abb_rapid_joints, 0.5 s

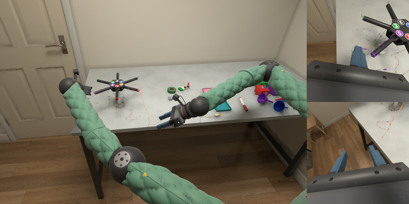R joints 94 44 -96 124 -139 52 68, 766 -14 924, 68 46 -57, 53 -85 -5, 60. L joints 87 12 -68 26 -74 57 -55, 1213 109 964, 48 -62 -62, -83 -55 -9, 0. Torso joints 518. Camera 306 541 1582, 54 -59 -60, -73 -68 1
T_ROB_R: MoveAbsJ [93.7,43.8,-96.2,123.5,-138.5,52.0,68.3], vmax, fine, tool0;
T_ROB_R: g_MoveTo 60.0;
T_ROB_L: MoveAbsJ [87.5,11.5,-68.2,26.1,-74.1,57.4,-54.9], vmax, fine, tool0;
T_ROB_L: g_MoveTo 0.0;
Set_torso [517.8];

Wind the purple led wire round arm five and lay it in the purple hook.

T_ROB_L: MoveAbsJ [84.9,16.1,-68.1,33.2,-74.1,55.9,-52.9], vmax, fine, tool0;
